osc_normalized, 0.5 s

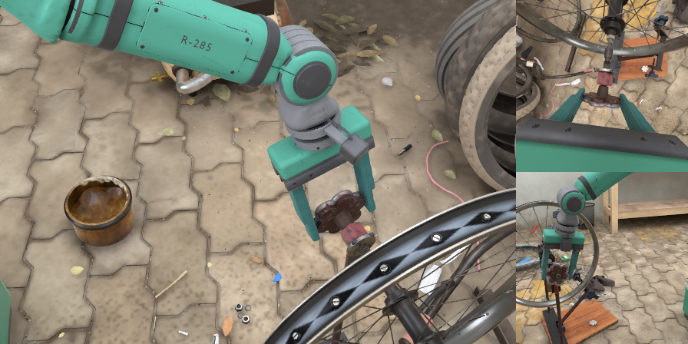R 706 -39 403, 25 -13 -96, -95 -20 -23, 82. Camera 480 -500 1075, 14 64 -76, 98 -22 0

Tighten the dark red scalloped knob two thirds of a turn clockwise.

[0.008, -0.003, 0.001, 0.081, -0.368, -0.006, -0.12]
